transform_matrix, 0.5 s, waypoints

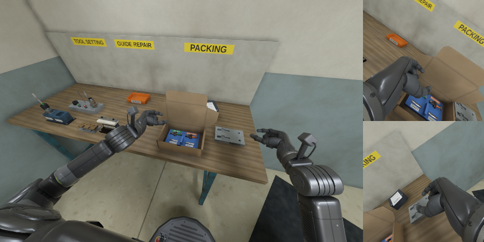R 478 -202 176, 61 68 -42, 75 -67 0, 19, tips 15 23 125, 15 70 126, 6 44 74, -10 40 66, -21 39 60. L 478 212 175, 61 -67 -42, -74 -67 0, 29, tips 16 -17 124, 15 -77 125, 7 -44 74, -10 -40 66, -21 -40 59. Base. Head 14 42. Camera 84 20 561, 70 18 -69, 24 -97 -1
right matrix: 0.280 0.745 0.605 0.478 0.311 -0.667 0.677 -0.202 0.908 -0.001 -0.418 0.176; gripper: 0.019; thumb: 0.015 0.023 0.125; index: 0.015 0.070 0.126; middle: 0.006 0.044 0.074; ring: -0.010 0.040 0.066; little: -0.021 0.039 0.060
left matrix: 0.282 -0.742 0.608 0.478 -0.314 -0.671 -0.672 0.212 0.907 -0.002 -0.422 0.175; gripper: 0.029; thumb: 0.016 -0.017 0.124; index: 0.015 -0.077 0.125; middle: 0.007 -0.044 0.074; ring: -0.010 -0.040 0.066; little: -0.021 -0.040 0.059
base: 0.000 0.000 0.000
head: 0.243 0.735

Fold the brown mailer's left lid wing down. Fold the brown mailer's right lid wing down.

right matrix: 0.280 0.744 0.606 0.478 0.311 -0.668 0.676 -0.202 0.908 -0.001 -0.418 0.176; index: 0.015 0.071 0.126; middle: 0.006 0.044 0.075; ring: -0.010 0.040 0.065; little: -0.021 0.040 0.060
left matrix: 0.281 -0.743 0.608 0.478 -0.313 -0.669 -0.674 0.213 0.907 -0.001 -0.420 0.175; little: -0.022 -0.040 0.059
base: 0.009 0.105 0.001
